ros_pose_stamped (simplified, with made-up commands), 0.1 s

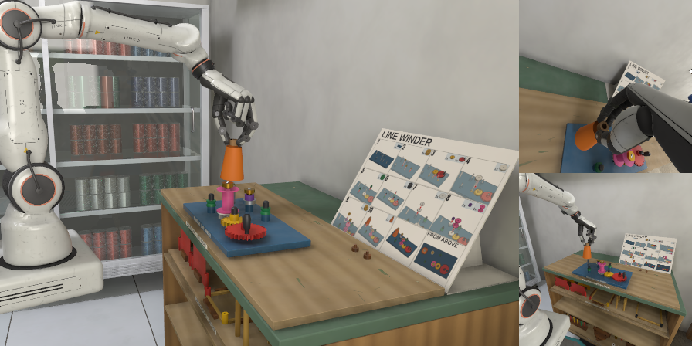R 573 -54 223, 0 0 -100, 77 -64 0, 15, tips 22 48 176, 34 84 178, 9 85 177, -15 60 79, -31 59 72. Base. Camera -91 -1173 389, 55 81 -20, 83 -56 2
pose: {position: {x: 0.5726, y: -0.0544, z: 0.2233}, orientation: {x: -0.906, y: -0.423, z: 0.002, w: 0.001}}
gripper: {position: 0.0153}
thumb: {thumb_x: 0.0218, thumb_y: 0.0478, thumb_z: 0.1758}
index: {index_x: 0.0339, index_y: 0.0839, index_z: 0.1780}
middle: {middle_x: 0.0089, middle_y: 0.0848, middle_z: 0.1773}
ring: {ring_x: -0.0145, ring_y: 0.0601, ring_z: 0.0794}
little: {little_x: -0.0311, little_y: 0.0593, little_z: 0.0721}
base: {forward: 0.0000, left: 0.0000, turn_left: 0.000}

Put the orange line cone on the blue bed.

pose: {position: {x: 0.5723, y: -0.0539, z: 0.2187}, orientation: {x: -0.906, y: -0.423, z: 0.001, w: 0.002}}
gripper: {position: 0.0007}
thumb: {thumb_x: 0.0224, thumb_y: 0.0615, thumb_z: 0.1717}
index: {index_x: 0.0328, index_y: 0.0766, index_z: 0.1760}
middle: {middle_x: 0.0088, middle_y: 0.0791, middle_z: 0.1751}
ring: {ring_x: -0.0149, ring_y: 0.0606, ring_z: 0.0790}
little: {little_x: -0.0304, little_y: 0.0592, little_z: 0.0721}
base: {forward: -0.0001, left: 0.0001, turn_left: 0.000}
